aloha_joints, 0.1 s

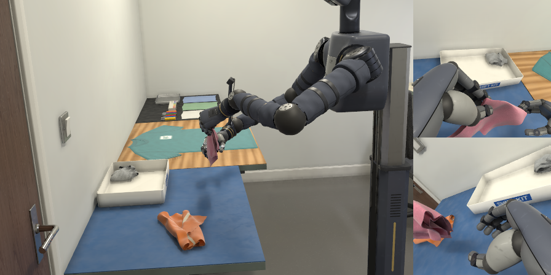R joints 22 44 -41 76 135 -34 -18, 559 -183 141, -3 93 -35, 100 3 -1, 37, tips 15 21 124, 21 72 125, 4 73 125, -12 73 121, -27 75 109. L joints 63 33 -76 104 38 -45 97, 573 -36 284, 2 -71 -70, -100 -3 0, 0, tips 15 -35 125, 20 -51 126, 4 -49 127, -12 -47 121, -27 -49 109. Torso joints 822. Base. Camera 556 1844 748, 2 -97 -26, -100 0 -6
[1.104, 0.576, -1.326, 1.815, 0.665, -0.789, 1.685, 0.00, 0.015, -0.035, 0.125, 0.020, -0.051, 0.126, 0.004, -0.049, 0.127, -0.012, -0.047, 0.121, -0.027, -0.049, 0.109, 0.387, 0.773, -0.714, 1.328, 2.358, -0.588, -0.307, 0.38, 0.015, 0.021, 0.124, 0.021, 0.072, 0.125, 0.004, 0.073, 0.125, -0.012, 0.073, 0.121, -0.027, 0.075, 0.109, 0.822, 0.000, 0.000, 0.000]

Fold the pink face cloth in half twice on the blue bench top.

[1.118, 0.588, -1.318, 1.832, 0.687, -0.810, 1.684, 0.00, 0.017, -0.058, 0.118, 0.019, -0.038, 0.121, 0.005, -0.042, 0.123, -0.012, -0.047, 0.121, -0.028, -0.050, 0.109, 0.349, 0.739, -0.673, 1.330, 2.387, -0.600, -0.348, 0.38, 0.014, 0.021, 0.124, 0.021, 0.073, 0.125, 0.004, 0.073, 0.125, -0.012, 0.073, 0.121, -0.027, 0.075, 0.109, 0.822, 0.000, 0.000, 0.000]
